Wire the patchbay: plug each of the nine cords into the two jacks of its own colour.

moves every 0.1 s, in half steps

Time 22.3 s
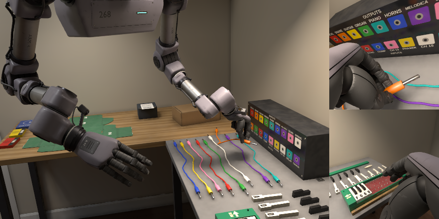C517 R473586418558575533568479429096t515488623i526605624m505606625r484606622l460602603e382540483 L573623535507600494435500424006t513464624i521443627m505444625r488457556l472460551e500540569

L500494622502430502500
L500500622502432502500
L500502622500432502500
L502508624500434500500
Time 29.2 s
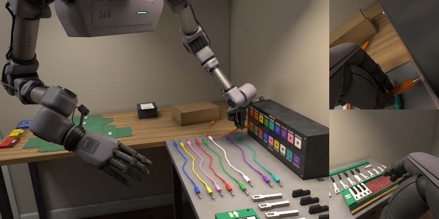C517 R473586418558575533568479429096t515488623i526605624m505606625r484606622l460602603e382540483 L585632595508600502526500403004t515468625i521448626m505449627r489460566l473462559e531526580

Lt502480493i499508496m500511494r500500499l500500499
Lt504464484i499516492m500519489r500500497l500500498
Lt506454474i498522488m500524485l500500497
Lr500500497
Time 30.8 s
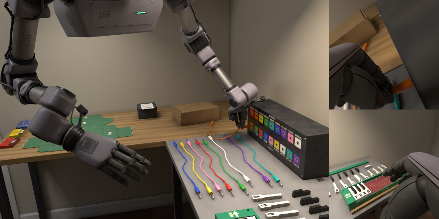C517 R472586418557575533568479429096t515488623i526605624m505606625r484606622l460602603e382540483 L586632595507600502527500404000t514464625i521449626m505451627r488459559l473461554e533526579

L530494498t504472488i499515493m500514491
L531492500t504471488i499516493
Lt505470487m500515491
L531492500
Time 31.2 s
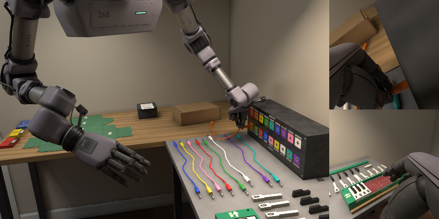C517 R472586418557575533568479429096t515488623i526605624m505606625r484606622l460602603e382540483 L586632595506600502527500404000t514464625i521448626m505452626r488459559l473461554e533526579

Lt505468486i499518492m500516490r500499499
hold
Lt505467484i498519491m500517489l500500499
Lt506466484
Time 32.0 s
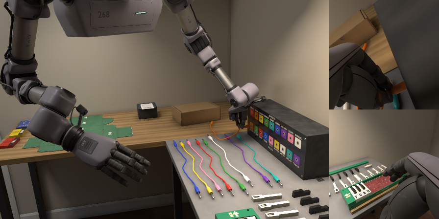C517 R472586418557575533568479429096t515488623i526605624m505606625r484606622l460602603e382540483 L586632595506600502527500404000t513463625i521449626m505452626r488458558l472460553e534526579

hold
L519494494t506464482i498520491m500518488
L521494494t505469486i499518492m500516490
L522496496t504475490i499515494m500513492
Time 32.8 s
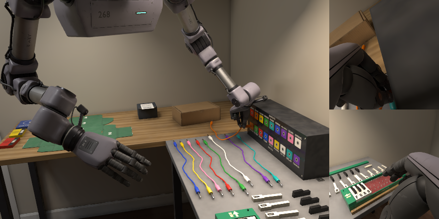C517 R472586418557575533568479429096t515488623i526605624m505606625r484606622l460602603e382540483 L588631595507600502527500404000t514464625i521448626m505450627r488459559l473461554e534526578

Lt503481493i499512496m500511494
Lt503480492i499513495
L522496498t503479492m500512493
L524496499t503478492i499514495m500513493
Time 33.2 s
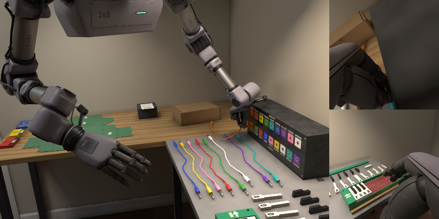C517 R472586418557575533568479429096t515488623i526605624m505606625r484606622l460602603e382540483 L588631595507600502527500404000t514464625i521448626m505451627r488459561l473461555e534526578

L526496499t504476491
L526496499
L526496499t504474490i499515494m500514492r500500499
Lt504473489i499516494l500500499
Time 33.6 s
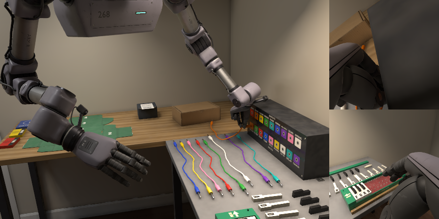C517 R472586418557575533568479429096t515488623i526605624m505606625r484606622l460602603e382540483 L589632596507600502527500404000t514463625i521448626m505451627r488459560l473461555e535526578

hold
Lt505471488i499517493m500515491
Lt505470487
L516496499t504475490i499513495m500511493l500500501
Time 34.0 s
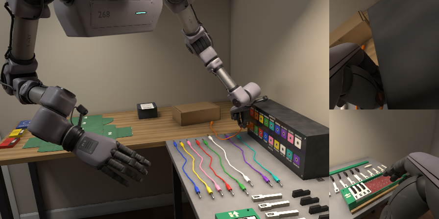C517 R472586418557575533568479429096t515488623i526605624m505606625r484606622l460602603e382540483 L589632596507600502527500404000t513463625i521449626m505451627r488459560l473462554e535526578

L502498500t503490496i500499500m500498498r500501503l500500503
L500500498t502504499i501489500m500486499r500501505l500501505
L500500500t501508500i501486500m500485499r500501506
Lt501510500i501487499m500486499l500501503
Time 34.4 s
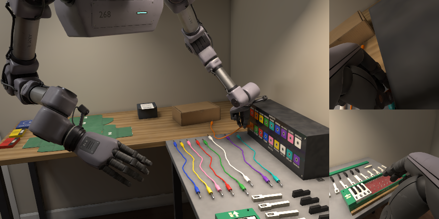C517 R473586418558575533567479429096t515488623i526605624m505606625r484606622l460602603e382540483 L589632595508600502526500403011t515466624i521441626m505440625r489460564l473462558e534526578

L498500502t500506500i501492498m500494499
Li500498499m500499500
hold
hold
L498500500
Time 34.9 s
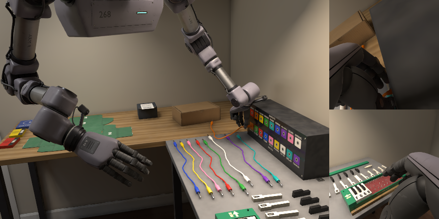C517 R473586418558575533568479429096t515488623i526605624m505606625r484606622l460602603e382540483 L589632595508600502526500403023t515472624i522434625m505434625r489460566l473463560e533526579

hold
L498500500
hold
hold
L498494500
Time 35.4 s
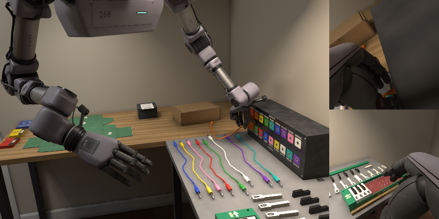C517 R473586418558575533568479429096t515488623i526605624m505606625r484606622l460602603e382540483 L588631596508600502526500403023t515472624i522434625m505434625r489460566l473463560e533526579

L493484497
L484474493
L474468483500502500500
L459472459500510500500
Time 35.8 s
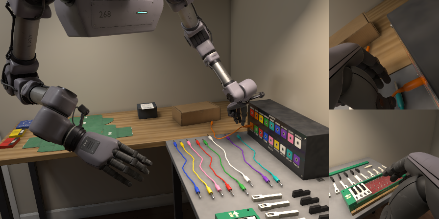C517 R473586418558575533568479429096t515488623i526605624m505606625r484606622l460602603e382540483 L584626593509600502525500403023t515472624i522434625m505434625r489460566l473463560e533519584

L450480434500522500500
L449490408500540500500
L456494392500556500500
L464498381500568500500
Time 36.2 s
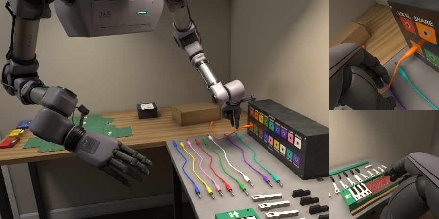C517 R473586418558575533568479429096t515488623i526605624m505606625r484606622l460602603e382540483 L574623573509600500493500400023t515472624i522434625m505434625r489460566l473463560e522521586

L471500375500574500500
L477504374500576500500
L481506371500576498500
L483508371500578498500
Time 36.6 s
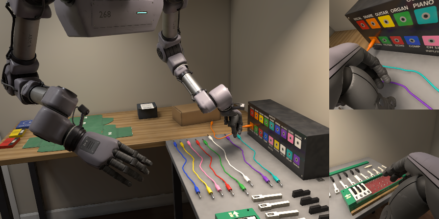C517 R473586418558575533568479429096t515488623i526605624m505606625r484606622l460602603e382540483 L570624551508600496449501414023t515472624i522434625m505434625r489460566l473463560e502533577

L483510371500578498500
L487514372500576498500
L489518372500576500500
L490522378500568500500
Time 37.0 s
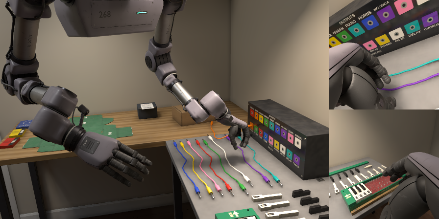C517 R473586418558575533568479429096t515488623i526605624m505606625r484606622l460602603e382540483 L567627521505600493409501458023t515472624i522434625m505434625r489460566l473463560e490541566

L492526385500560498500
L493532403498542498500
L496534429498524500500
L499530453
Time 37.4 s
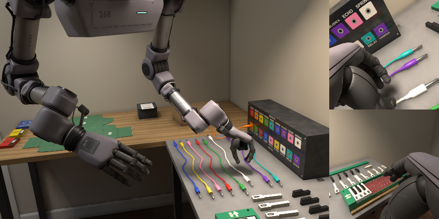C517 R473586418558575533568479429096t515488623i526605624m505606625r484606622l460602603e382540483 L566633503503600492401502483023t515472624i522434625m505434625r489460566l473463560e487547554

L499520474
L498510490
L500504498500502500500
hold
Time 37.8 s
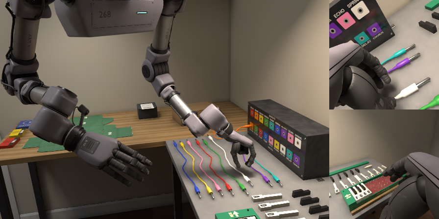C517 R473586418558575533568479429096t515488623i526605624m505606625r484606622l460602603e382540483 L565635501503600492401502484023t515472624i522434625m505434625r489460566l473463560e487549550

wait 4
L502500500
hold
hold
hold
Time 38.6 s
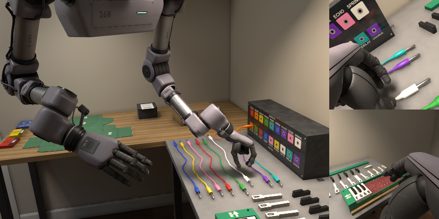C517 R473586418558575533568479429096t515488623i526605624m505606625r484606622l460602603e382540483 L566635501503600492401502484023t515472624i522434625m505434625r489460566l473463560e487549550

L501510496
L502520489500498500500
L505532483
L505536483500498500500
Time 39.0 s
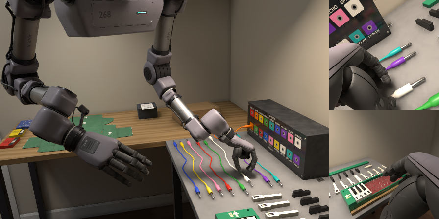C517 R473586418558575533568479429096t515488623i526605624m505606625r484606622l460602603e382540483 L566640499503600492401502483023t515472624i522434625m505434625r489460566l473463560e489551547

L506534489500498500500
L503530495
L500524500
L500516500
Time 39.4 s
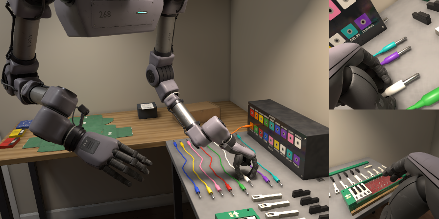C517 R473586418558575533568479429096t515488623i526605624m505606625r484606622l460602603e382540483 L567645498503600492402502482023t515472624i522434625m505434625r489460566l473463560e491553543

L500508500
hold
Lt500497500m500501500
Lt501487497i500505499m500505498r500500498l500499498
Lt502475492i499511497m500511496r500500497l500500497
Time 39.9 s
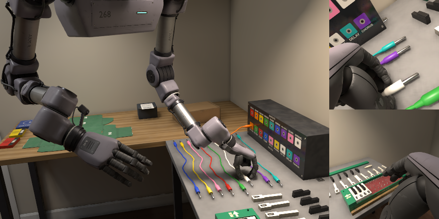C517 R473586418558575533568479429096t515488623i526605624m505606625r484606622l460602603e382540483 L567646498503600492402502482013t515466623i522437624m505438624r489460565l473462558e492553543

Lt504466485i499516494m500515493
Li499514495r500500497l500500498
Lt503475488i499515495m500512495r500500497l500500498
Lt504475488l500500498
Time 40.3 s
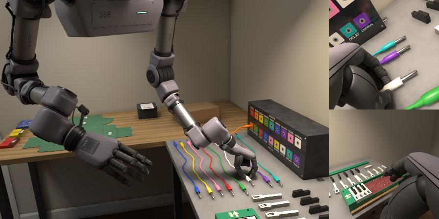C517 R473586418558575533568479429096t515488623i526605624m505606625r484606622l460602603e382540483 L567646498503600492402502482006t515460622i522438624m505441623r489460561l473463556e492553543

Lt504474487m500513494r500500497l500500498
Lt504473487i499517494m500514494l500499498
Lr500499497l500499498
L500496500
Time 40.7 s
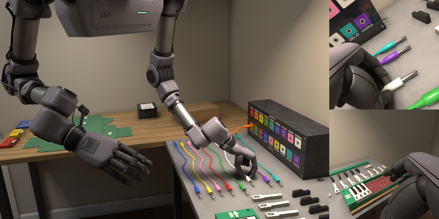C517 R473586418558575533568479429096t515488623i526605624m505606625r484606622l460602603e382540483 L567646498503600492402502482006t515460622i522438625m505441624r488459558l473462553e492553543

L500490500t504472486i499518494m500515493r500499498l500499498
L500478492
L504468479
L512460455t504471486i498519493m500516493r500499499l500499499
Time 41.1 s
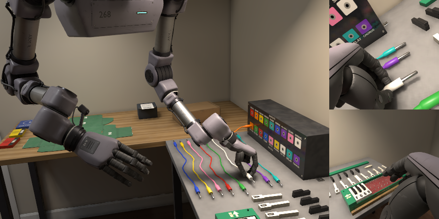C517 R473586418558575533568479429096t515488623i526605624m505606625r484606622l460602603e382540483 L567642496503600492402502482005t515460622i522439625m505441624r488459557l472461551e490552543

L519456431500498500500
L527452428500490500500
L534448442500476500500t504470484i498519492m500517491r500499500
L537452479500458500500
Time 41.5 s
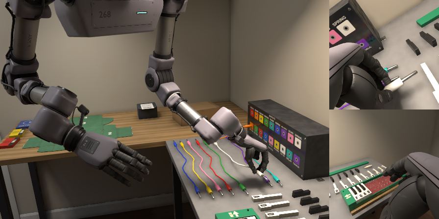C517 R473586418558575533568479429096t515488623i526605624m505606625r484606622l460602603e382540483 L573631482504600492405501470005t515461623i522439626m505442625r488457556l472460551e491555533

L532460516500440500500
L525472546500430500500
L522482561500426500500
L519488568500424500500
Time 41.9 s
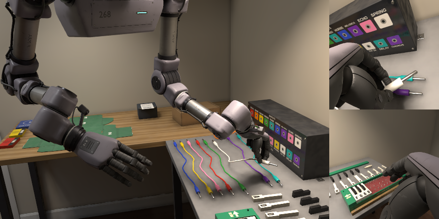C517 R473586418558575533568479429096t515488623i526605624m505606625r484606622l460602603e382540483 L579625492507600494430501428005t515460623i522439625m505442625r488457556l472460551e497557529

L516494570500424502500
L514498571500424502500
L516502572502422502500
L519506574502424500500
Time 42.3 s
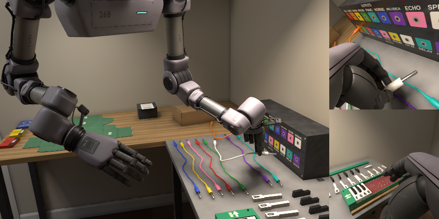C517 R473586418558575533568479429096t515488623i526605624m505606625r484606622l460602603e382540483 L582625506509600498478500402005t515460623i522439625m505442625r488457556l472460551e508557531

L519512574500430500500
L518520572500442500500
L520526561500462502500
L517526544500478502500
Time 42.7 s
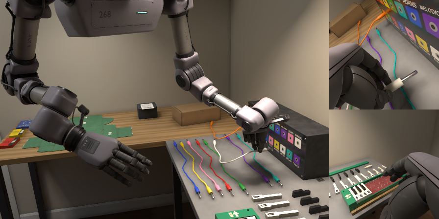C517 R473586418558575533568479429096t515488623i526605624m505606625r484606622l460602603e382540483 L586629520509600501514500401005t515461623i522439625m505442625r488457556l472460551e520555537

L511520526
L506512511
L503506504500500500500
hold
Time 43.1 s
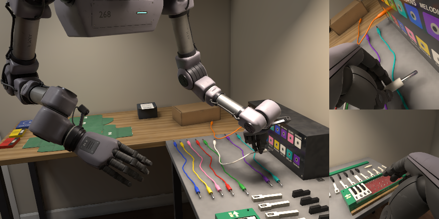C517 R473586418558575533568479429096t515488623i526605624m505606625r484606622l460602603e382540483 L587632522509600501516500401005t515461623i522439625m505442625r488457556l472460551e523555537

hold
hold
L508500500
L520500500500502502500
L533500502501502504500
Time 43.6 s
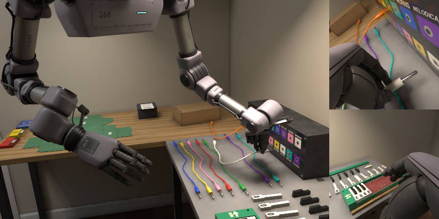C517 R473586418558575533568479429096t515488623i526605624m505606625r484606622l460602603e382540483 L589632522508600501515500401005t515461623i522439625m505442625r488457556l472460551e525555537

L539500502499502504500
L537500503
L531500502
L527500503
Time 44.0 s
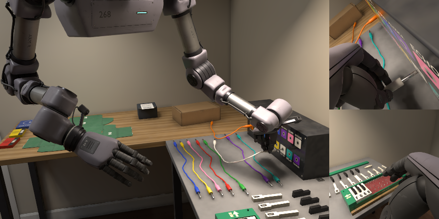C517 R473586418558575533568479429096t515488623i526605624m505606625r484606622l460602603e382540483 L597632523506600501515500401005t515461623i522439625m505442625r488457556l472460551e531554534

L525500503
L519498504
L513498502
hold
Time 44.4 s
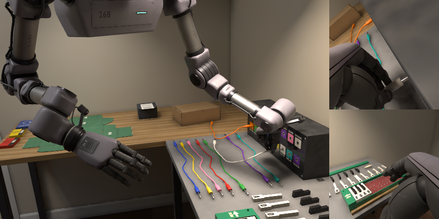C517 R473586418558575533568479429096t515488623i526605624m505606625r484606622l460602603e382540483 L599632523505600501515500401005t515461623i522439625m505442625r488457556l472460551e534553533

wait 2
L508498500t505468483i498520492m500518491
L511498502
L513496502
L515494501
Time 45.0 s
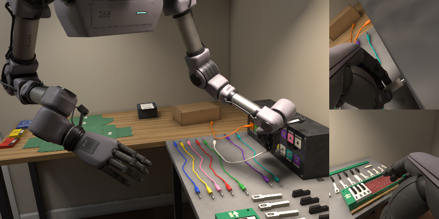C517 R473586418557575533568479429096t515488623i526605624m505606625r484606622l460602603e382540483 L600632523505600501515500401005t514460623i522439626m505442625r488457556l472460551e534553533

L514494499
L514496499
Lt506467482i498521491m500519490
hold
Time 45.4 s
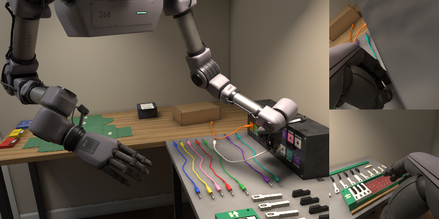C517 R473586418558575533568479429096t515488623i526605624m505606625r484606622l460602603e382540483 L601632523505600501515500401005t514460623i522439626m505442625r488457556l472460551e535553532

hold
L504500499t506463479i498523490m500520488
L500504500t506462478m500521488
Li498524490
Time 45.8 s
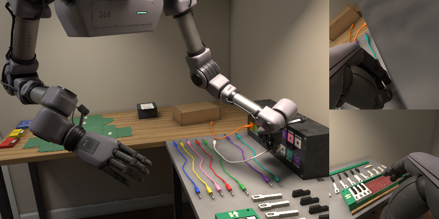C517 R473586418558575533568479429096t515488623i526605624m505606625r484606622l460602603e382540483 L601632523506600501515500401005t515460623i522439626m505442625r488457556l472460551e535553532

L500502500t506463479
Lt504473487i499518493m500515492r500501502l500501502
Lt502493497i500506497m500503497r500501505l501502505
Lt501508501i500498499m500495500r500502509l500501506
Lt500510501i500497499m500494500r500502507l500500506
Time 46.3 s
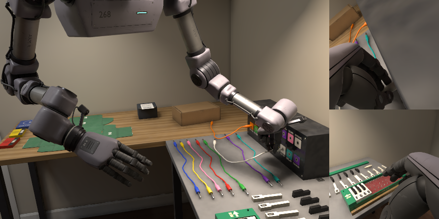C517 R473586418558575533568479429096t515488623i526605624m505606625r484606622l460602603e382540483 L601632523506600501515500401008t515462623i522438625m505441625r488459561l473462555e535553532

Lt500510502m500494501r500501505l500501504
Lt500506501i500498500m500497500
Lt500501500
L496500501500498500500
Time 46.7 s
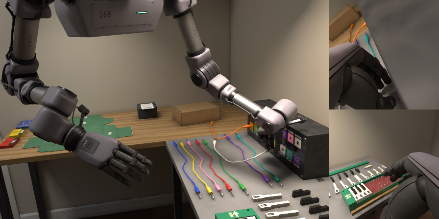C517 R473586418558575533568479429096t515488623i526605624m505606625r484606622l460602603e382540483 L601632523506600501515500401021t515471624i522436625m505435625r489460566l473463559e535553532

L484502501502488498500t500499500
L472502501501478496500
L476502501501482496500
Lt500499500m500501500
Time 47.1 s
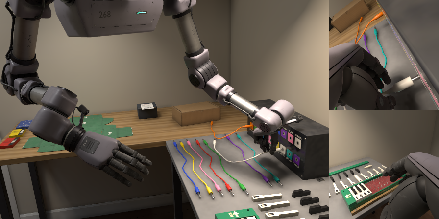C517 R473586418558575533568479429096t515488623i526605624m505606625r484606622l460602603e382540483 L597633524509600502526500403020t515471624i522435625m505435625r489460566l473463559e533553533

L500500500500498500500t500495500i500503500m500504500
hold
Lt500496500i500504500m500504500
Lt500496500i500504500m500504500
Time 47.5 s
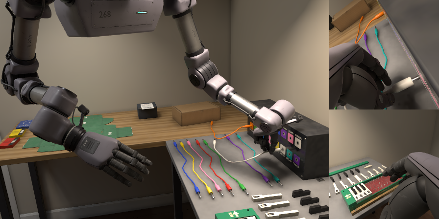C517 R473586418558575533568479429096t515488623i526605624m505606625r484606622l460602603e382540483 L597633524508600502526500404011t515466624i522439625m505440625r489460566l473463559e533553533

Lt500496500i500504500m500504500
Lt500496500i500504500m500504500
Lt500501500i500504500m500505500
Lt500501500i500504500m500505500
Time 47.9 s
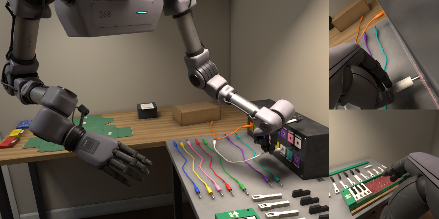C517 R473586418558575533568479429096t515488623i526605624m505606625r484606622l460602603e382540483 L597633524508600502526500404006t515464625i521443625m505443626r489460566l473463559e533553533

Li500504501m500506500
Li500504500m500506499
Li499506499m500506499
Lt500496499m500503499
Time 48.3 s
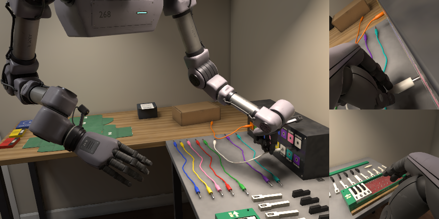C517 R473586418558575533568479429096t515488623i526605624m505606625r484606622l460602603e382540483 L597633524508600502526500404004t515467625i521448626m505448626r489460566l473463559e533553533

Lt502480493i499510496m500509495r500500499l500500499
Lt504464484i499517492m500516490r500500497l500500498
Lt506455475i498523488m500521486l500500497
Lr500500497
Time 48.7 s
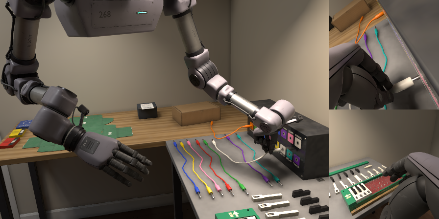C517 R473586418558575533568479429096t515488623i526605624m505606625r484606622l460602603e382540483 L597633524508600502526500404000t514463624i521448626m505450625r489460563l473463557e533553533

Lt507457475m500520487r500500497l500500498
Li498525488l500500498
Lm500520487r500500497l500500498
Lt507457475i498526487l500499498
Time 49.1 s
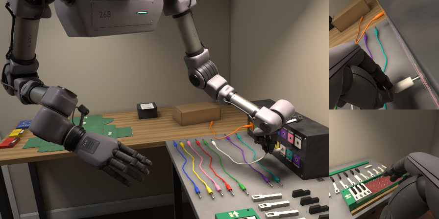C517 R473586418558575533568479429096t515488623i526605624m505606625r484606622l460602603e382540483 L597633524508600502526500404000t514463624i521448626m505451625r489460560l473463554e533553533

L502500500m500521487r500499497l500499498
L510498500
L519496502
L521494502i498526487m500521486r500499498l500499498
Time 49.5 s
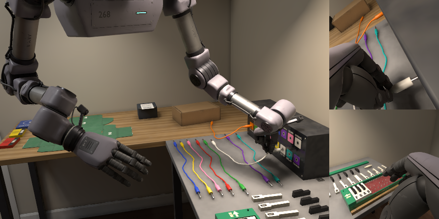C517 R473586418557575533568479429096t515488623i526605624m505606625r484606622l460602603e382540483 L597633524507600502527500404000t514462624i521448626m505451625r488459557l473462553e534553532

L523492502
L523490502
L525490501
L525490501
